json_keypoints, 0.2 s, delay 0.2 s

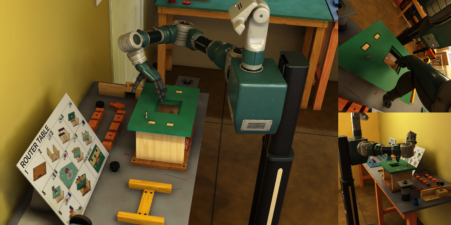R 408 -174 242, 18 15 -97, -97 18 -15, 96, tips 15 -12 123, 21 106 124, 4 106 125, -13 107 122, -28 102 104. Base. Camera 388 1389 1172, -4 -84 -55, -100 2 3
{"arm": {"points": [387.1, -191.4, 358.4, 464.5, -184.4, 250.1, 351.8, -163.2, 233.0], "thumb": [15.1, -12.0, 122.7], "index": [20.9, 105.6, 123.8], "middle": [4.1, 105.8, 125.1], "ring": [-12.6, 106.5, 121.8], "little": [-27.6, 101.6, 103.7]}, "base": [0.0, 0.0, 0.000]}

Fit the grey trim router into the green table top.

{"arm": {"points": [387.2, -191.5, 358.4, 452.9, -182.3, 248.3, 363.5, -165.5, 234.8], "thumb": [15.2, -12.5, 122.9], "index": [15.1, 105.7, 123.8], "middle": [5.5, 44.6, 77.3], "ring": [-9.8, 38.8, 69.2], "little": [-20.1, 36.4, 68.5]}}
